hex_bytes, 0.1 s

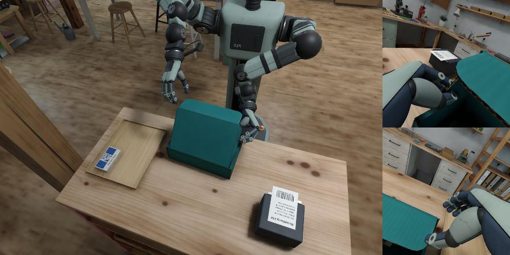R -67 543 581, 28 90 -32, -55 -12 -83, 56, tips 13 5 105, 18 74 105, 4 74 106, -10 74 102. L 135 661 473, -65 35 -68, -73 -3 68, 0, tips 15 -30 104, 21 -42 105, 4 -41 102, -10 -38 101. Base. Camera 773, -4 78 63, 100 5 0

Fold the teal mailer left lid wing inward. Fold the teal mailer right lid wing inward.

8C982786C86F78E74A4CE800800800800800800800800800800800800800800800800800800FE5800800800800800800800800800800800800800800800
